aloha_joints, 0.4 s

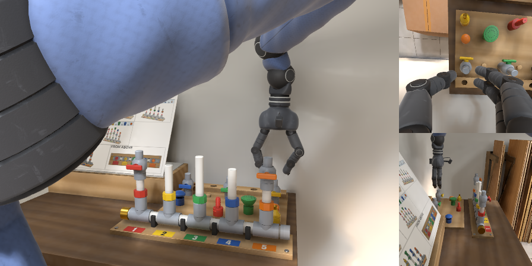R joints 121 30 -125 93 -69 26 46, 841 -208 944, -1 3 -100, -24 97 3, 39, tips 0 -31 177, 15 30 178, -15 30 178. Torso joints 568. Camera -35 -471 1168, 85 51 -14, 51 -86 -1
[2.109, 0.516, -2.188, 1.615, -1.200, 0.461, 0.797, 0.26, 0.000, -0.031, 0.177, 0.015, 0.030, 0.178, -0.015, 0.030, 0.178, 0.568]

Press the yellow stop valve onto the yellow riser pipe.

[2.095, 0.517, -2.201, 1.622, -1.176, 0.446, 0.807, 0.19, 0.000, -0.026, 0.177, 0.015, 0.025, 0.178, -0.015, 0.026, 0.178, 0.570]
